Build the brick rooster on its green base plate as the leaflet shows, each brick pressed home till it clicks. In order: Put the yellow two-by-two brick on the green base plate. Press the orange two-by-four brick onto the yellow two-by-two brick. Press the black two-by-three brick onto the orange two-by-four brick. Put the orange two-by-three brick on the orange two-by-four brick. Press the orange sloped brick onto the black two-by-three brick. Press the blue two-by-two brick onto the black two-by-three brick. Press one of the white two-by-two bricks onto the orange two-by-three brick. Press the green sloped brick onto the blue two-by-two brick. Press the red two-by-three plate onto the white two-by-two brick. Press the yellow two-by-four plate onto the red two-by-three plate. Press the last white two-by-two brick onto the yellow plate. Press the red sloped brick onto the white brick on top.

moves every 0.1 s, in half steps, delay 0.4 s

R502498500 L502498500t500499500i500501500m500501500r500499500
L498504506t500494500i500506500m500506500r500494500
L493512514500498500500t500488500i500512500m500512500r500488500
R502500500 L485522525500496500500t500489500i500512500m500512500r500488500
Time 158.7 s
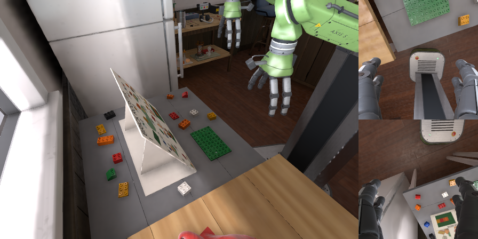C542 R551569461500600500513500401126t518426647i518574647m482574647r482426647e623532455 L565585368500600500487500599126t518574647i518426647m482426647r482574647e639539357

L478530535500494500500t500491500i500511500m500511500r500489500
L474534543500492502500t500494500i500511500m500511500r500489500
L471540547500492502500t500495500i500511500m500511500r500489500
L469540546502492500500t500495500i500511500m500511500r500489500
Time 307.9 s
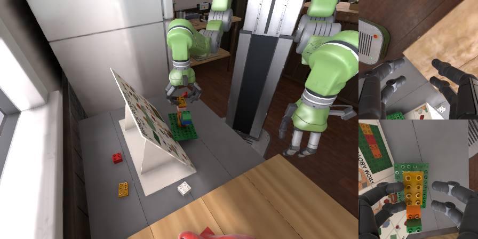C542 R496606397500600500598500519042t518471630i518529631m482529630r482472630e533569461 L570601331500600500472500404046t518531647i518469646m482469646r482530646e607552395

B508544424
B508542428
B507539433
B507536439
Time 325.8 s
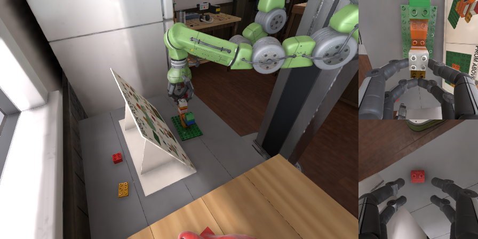C542 R497624456500600500500500400046t519469647i518531646m482530647r482469646e569582473 L495612408499600496406498465025t518520646i518479646m482494641r482505641e570562395

L511522490i500527489
L508518494502500499500i500526490m500509496r500491496
Lt500482494
hold
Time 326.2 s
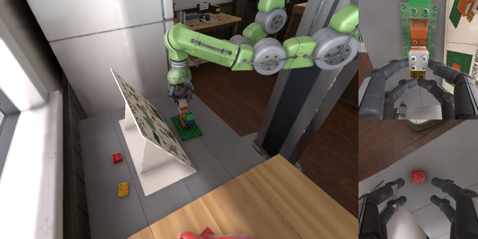C542 R497624456500600500500500400046t519469647i518531646m482530647r482469646e569582473 L495612408499600501406500465025t518521646i518479646m482494641r482505642e570563394

hold
L508518492504500499500
L509518490t500483494i500524491m500508496r500492496
L508518492504498499500
L508518494
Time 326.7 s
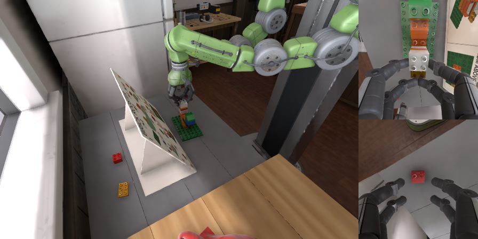C542 R497624456500600500500500400046t519469647i518531646m482530647r482469646e569582472 L495613408499600501406500465025t518521646i518479646m482494642r482505642e570563393

hold
hold
L505508497
L503498497
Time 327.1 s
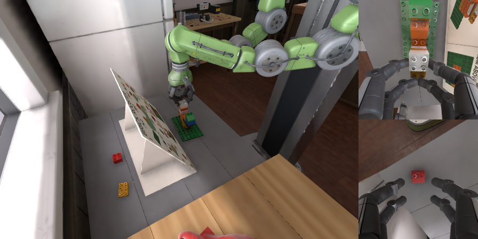C542 R497624456500600500500500400046t519469647i518531646m482530647r482469646e569582472 L495613407498600503407500464025t518521646i518479646m482494642r482505642e571564392

L503496497
L508494494
L519492482t500484494r500493496
L530492471500498500500i500524491m500507497r500493497
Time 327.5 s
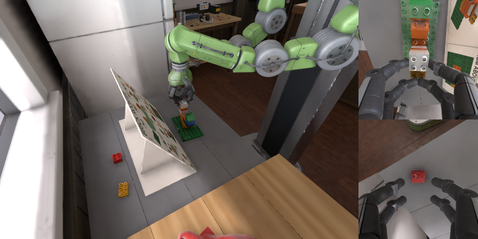C542 R497624456500600500500500400046t519469647i518531646m482530647r482469646e569582472 L495612407499600503407500464026t518521646i518479646m482494642r482505642e571563392

L542496457500494500500i500523491m500506497r500494497
L549498449500494500500
L552500443500494500500
L552500443500494500500
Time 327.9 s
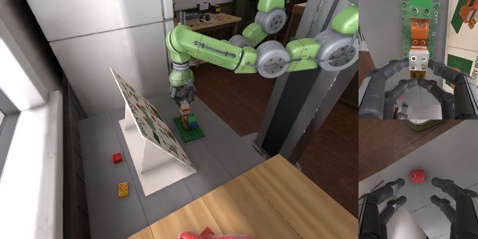C542 R497624456500600500500500400046t519469647i518531646m482530647r482469646e569582472 L499611403499600504407501464026t518521646i518479646m482494642r482506642e574564391

L550500443501494498500
L547500448499494498500
L540502459499494498500t501485494
L531502467
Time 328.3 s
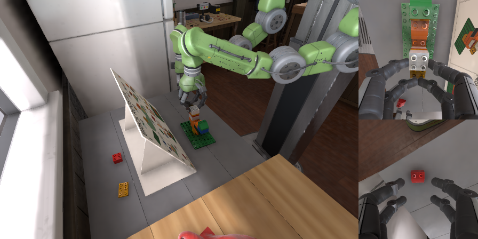C542 R497624456500600500500500400046t519469647i518531646m482530647r482469646e569582472 L509611392498600504409500459026t518521646i518479646m482494642r482506642e585568386

L520502478500498500500
L511504488
L505506495
hold
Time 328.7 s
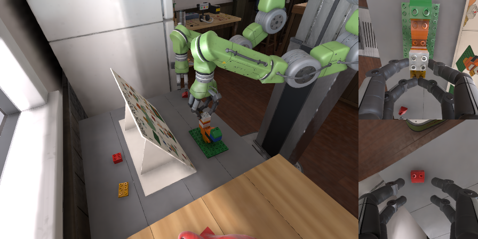C542 R497624456500600500500500400046t519469647i518531646m482530647r482469646e569582472 L518612382499600504410501456026t519521646i518479646m482494642r482506642e593569383

Lt500484495i500524491m500507497r500493497
hold
hold
R498516499 L502504499t500492497i500513496m500504498r500496498
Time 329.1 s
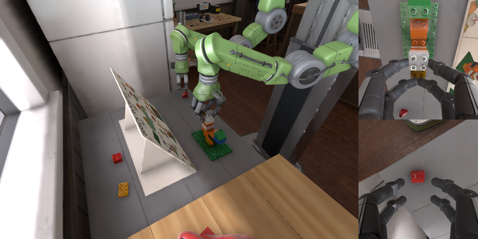C542 R497624456500600500500500400046t519469647i518531646m482530647r482469646e569582472 L519612381498600504411500455026t519521646i518479646m482494642r482506642e594569382

R494532500 L502502499t500500499i500501500m500501500r500499500
R496540501 L502500499t500501500i500499500m500499500r500501500
R498540501499498502500t500503500i500497500m500497500r500503500 Lt500501500i500498500m500498500r500502500
R502532501t500508500i500492500m500492500r500508500 Lt500502500i500498500m500498500r500502500
R502522501t500512500i500488500m500488500r500512500 L502498501t500502500i500498500m500497500r500503500
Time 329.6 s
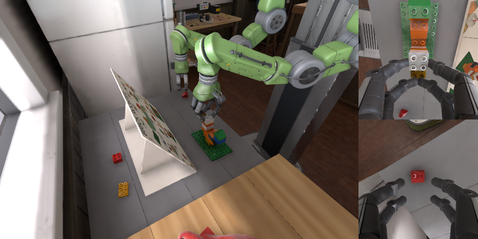C542 R496627456500600500500500400046t519469647i518531646m482530647r482469646e569584472 L519612381498600504411500455026t519521646i518479646m482493642r482506642e594569382

R502510501t500505500i500495500m500496500r500505500 Lt500508500i500492500m500485503r500516503
Rt500508498i500488497m500488497r500512497 Lt500508500i500493500m500482503r500519503
Rt500518492i500473489m500474489r500525489 Lt500505500m500483503r500518503
Rt500528486i500460479m500462479r500537479 Lm500489502r500511502
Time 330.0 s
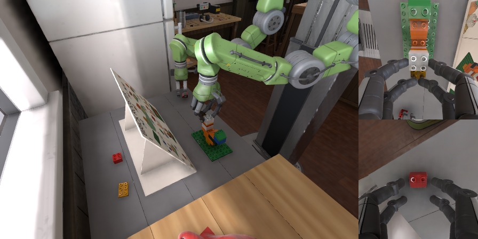C542 R495635456500600500501500400032t519476647i518525647m482524647r482476647e570587473 L519612380499600504411501455032t519524646i518476647m482491642r482508642e594569382

Rt500529486i500461478r500530482
Ri500460479m500478488r500522488 L502498501m500497501r500503501
Rt500527488i500462480m500480489r500520490 L502488501
R502494499t500526488i500463481m500481490r500519490 L504476499m500499500
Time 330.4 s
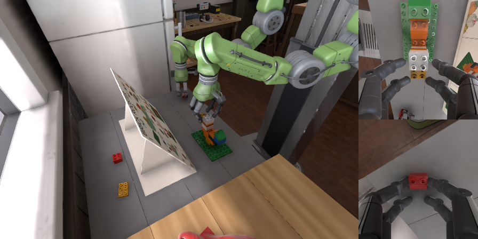C542 R495635456500600500501500400025t519480646i518521646m482505640r482494640e570587473 L519612381499600504411501455046t519531647i518469647m482473646r482528646e594569382

R502474499t500524490i500465483m500483491r500517491 L506462493
R504454493500494500500t500523490i500467484m500484491r500515492 L511450482
R514446462502472501500t500522491i500468485m500486492r500514493 L528458449498500499500
R526448426502450501500t500521491i500469486m500487493r500513493 L545478417
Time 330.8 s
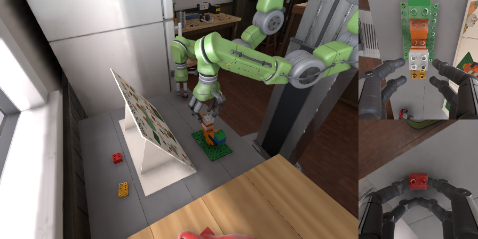C542 R495635456500600500501500400025t519480646i518521646m482505641r482495641e570587473 L519610381499600504410501455046t519531647i518469647m482470647r482530647e594568382

R534450401502434501500t500521492i500470487m500488494r500512494 L554494396498500499500
R539452390501424498500t500520492i500471487 L557502387
R538452386501420498500i500471488r500511495 L560508383497500497500e525510477
R538454388501420498500t500520492i500472488m500489494 L559512385
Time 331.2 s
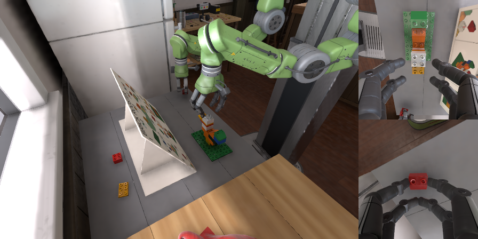C542 R497626451499600500515500401025t519480646i518521646m482505641r482495641e569583471 L523602373499600503411500455046t519531647i518469647m482470646r482530647e597563380

R538454388500420500500t500519493m500489495r500510495 L561512388496500499500
R538454388500420500500i500473489m500490495 L565510393
R540452388501422498500 L564508413496500499500
R540452388501422498500 L559510433e513514489
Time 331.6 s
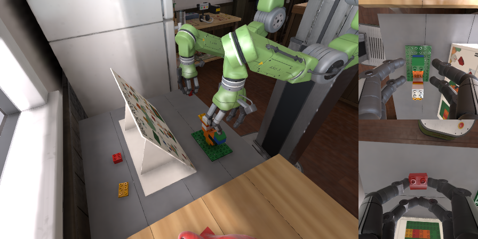C542 R505616427499600501565502424025t519480646i518521646m482505641r482494641e568575463 L535602349499600503411500455046t519531647i518469647m482470646r482530647e603564375

R537452390499420498500t500518493i500475490m500491496r500508496 L545510454
R536454394499422498500t500517493m500492496 L532508471
R533468405500432500500t500516494i500476491m500493497r500507497e494448443 L518504488e504504499
R527486422500444500500e498464452
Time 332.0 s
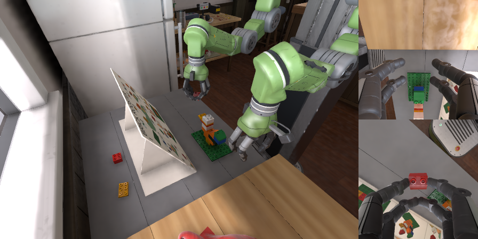C542 R513606402499600503597502474026t519480646i518521646m482506641r482494641e566565451 L548605328499600501410500455046t519531647i518469647m482470646r482530647e607565372

R519500443498458499500i500477491e497484464 L501500502498498499500
R514508464498472499500m500493497r500506497
R507506483498486499500m500494497
hold
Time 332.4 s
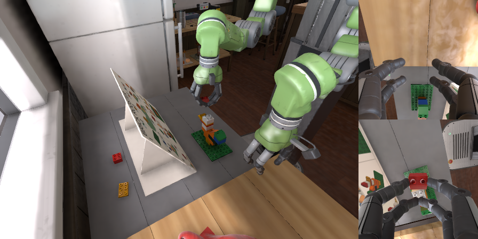C542 R521598380499600504596500528026t519480646i518521646m482506642r482494641e564554438 L554607322500600501410500455046t519531647i518469647m482470646r482530647e609566371

hold
hold
hold
hold
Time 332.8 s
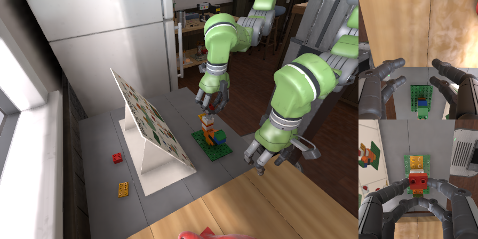C542 R523599373499600503589500545026t519480646i518521646m482506642r482494642e564554435 L554607322500600500411500455046t519531647i518469647m482470646r482530647e609567371

R499500504 L501498504
L500498506
hold
hold
hold
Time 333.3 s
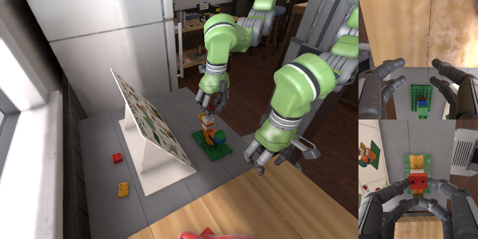C542 R523600373499600503589500545026t519480646i518521646m482506642r482494642e564554435 L554607322500600500411500455046t519531647i518469647m482470646r482530647e609567372

R501510498
R501520496498498499500
R501522498
R501518502
R501514502
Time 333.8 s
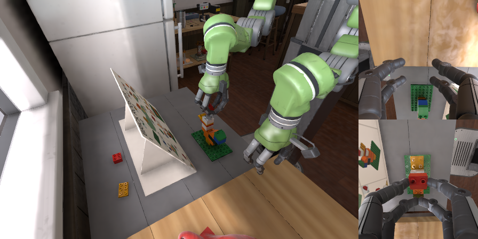C542 R523600373499600503589500545026t519480646i518521646m482506642r482494642e564555435 L554607323500600500411500455046t519531647i518469647m482470646r482530647e609567372

R501510502
R501506502
hold
hold
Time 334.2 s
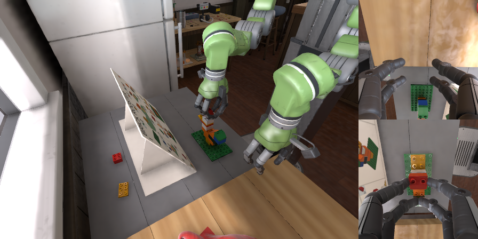C542 R523605372499600502589500546026t519480646i518521646m482506642r482494642e564557435 L554607323500600500411500455046t519531647i518469647m482470646r482530647e609567372

R501508504
R502516507
R504520507
R505520505
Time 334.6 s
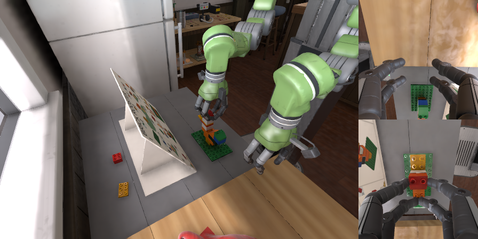C542 R523606372499600502589500546026t519480646i518521646m482506642r482494642e564558435 L554607323500600500411500455046t519531647i518469647m482470646r482530647e609567372

R505516503499500498500
R505516503
Ri500477492m500492496r500507497
hold
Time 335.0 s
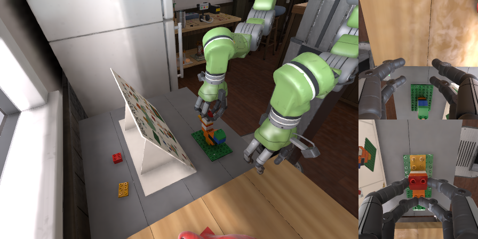C542 R523607373498600502589501546025t519480646i518521646m482506642r482494642e564559436 L554607323500600500411500455046t519531647i518469647m482470646r482530647e609567372

Rt500513496i500481494m500493497r500506497 L500498500
R503510503t500504499i500493499m500498499r500502499
R503504503t500499500i500501500m500501500r500499500
R501502502t500499500m500502500r500499500
R499498502t500499500i500502500m500502500r500498500
Rt500498500i500502500m500502500r500498500
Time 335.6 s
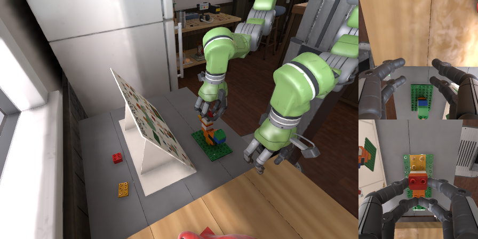C542 R523607373498600502589501546027t519479646i518521646m482506642r482493642e564559436 L554607323500600500411500455046t519531647i518469647m482470646r482530647e609567371

R501494502t500494500i500505500m500508501r500491501
R501486502t500491500i500510500m500518503r500482503
R501476502t500494500i500507501m500519504r500482504
R501466502i500503500m500515503r500486503
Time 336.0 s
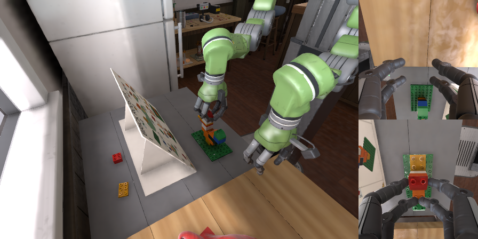C542 R522607373499600502589500546031t519477646i518524646m482508642r482492642e564559436 L554607322500600500411500455046t519531647i518469647m482470646r482530647e609567372

R505458503r500492502
R522450510i500499500m500504501
R539446516t500498500i500502500m500505500r500495500
R553456520498500499500t500492500i500508500m500509500r500491500
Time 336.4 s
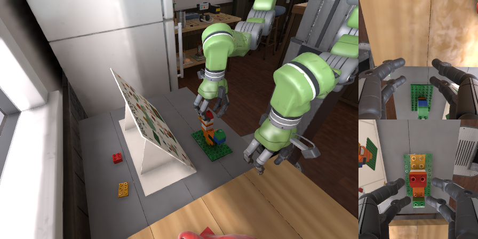C542 R523603373499600501589500546047t519469647i518532647m482526646r482474646e564557435 L554607322500600500411500455046t519531647i518469647m482470646r482530647e609567372

R557468521t500487500i500513500m500514500r500486500
R545480518t500486500i500515500m500515500r500485500
R532486513501500498500
R516494508
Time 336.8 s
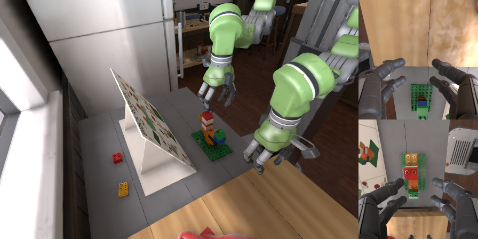C542 R530592375499600500589501546050t519467647i518533646m482533646r482467646e568552439 L554607322500600500411500455046t519531647i518469647m482470646r482530647e609567372

Ri500502500
hold
hold
hold
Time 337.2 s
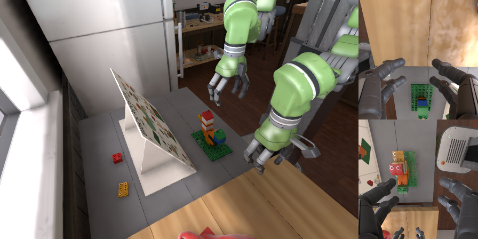C542 R537589378500600500589501546078t519453647i518547646m482547646r482453646e572551442 L554607322500600500411500455046t519531647i518469647m482470646r482530647e609567371

hold
hold
hold
hold
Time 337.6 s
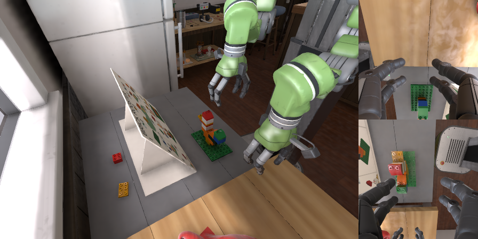C542 R537589378500600500589500546079t519453647i518547646m482547646r482453646e572551442 L554607322500600500411500455046t519531647i518469647m482470646r482530647e609567372

hold
hold
hold
hold
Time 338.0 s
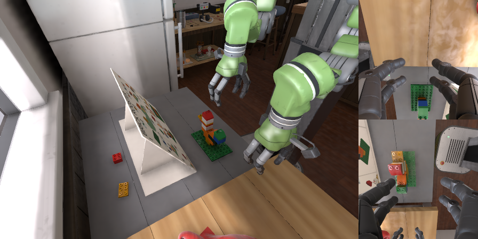C542 R537589378500600500589500546079t519453647i518547646m482547646r482453646e572551442 L554607322500600500411500455046t519531647i518469647m482470646r482530647e609567372

hold
hold
hold
hold
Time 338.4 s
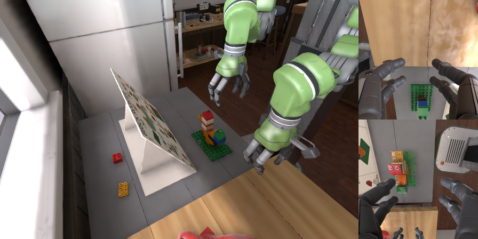C542 R537589378500600500589500546079t519453647i518547646m482547646r482453646e572551442 L554607322500600500411500455046t519531647i518469647m482470646r482530647e609567372

done
